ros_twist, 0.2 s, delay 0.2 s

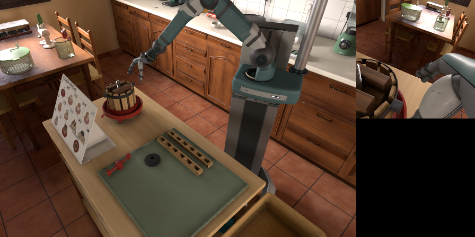R 167 -653 1032, 41 -18 -89, -42 -91 -1, 96, tips 15 -12 123, 21 106 124, 4 106 125. Base. Camera 1173 113 1715, -70 -34 -63, -43 90 -2

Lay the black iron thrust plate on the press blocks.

twist: {linear: {x: 0.083, y: 0.097, z: -0.002}, angular: {x: 0.01, y: 0.09, z: 0.25}}
gripper: {position: 0.072}
thumb: {thumb_x: 0.000, thumb_y: 0.037, thumb_z: 0.000}
index: {index_x: 0.001, index_y: -0.047, index_z: 0.002}
middle: {middle_x: 0.000, middle_y: -0.035, middle_z: 0.000}
cmd_vel: {linear: {x: 0.000, y: 0.000}, angular: {z: 0.00}}
